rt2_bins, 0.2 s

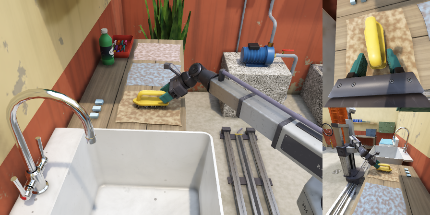R 591 -552 870, 77 0 -64, 0 -100 0, 52. Base. Camera 550 457 1559, 4 -80 -60, -100 -6 0

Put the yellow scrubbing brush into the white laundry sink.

0 128 128 128 128 129 129 223 128 128 128
